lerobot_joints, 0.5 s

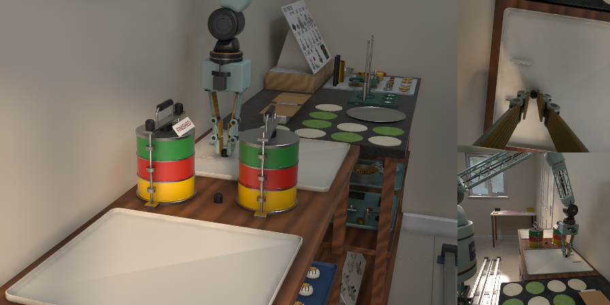R joints -4 56 103 0 22 -86, 805 61 37, 0 0 -100, -100 0 0, 20. Torso joints 222. Camera 265 1656 573, 30 -90 -31, -95 -32 2
{"j1.pos": -4.4, "j2.pos": 55.9, "j3.pos": 102.6, "j4.pos": 0.2, "j5.pos": 21.5, "j6.pos": -85.7, "grip.pos": 11, "t1.pos": 222.0}

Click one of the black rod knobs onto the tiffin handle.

{"j1.pos": -7.5, "j2.pos": 49.6, "j3.pos": 108.6, "j4.pos": -0.4, "j5.pos": 21.8, "j6.pos": -83.4, "grip.pos": 7, "t1.pos": 222.1}
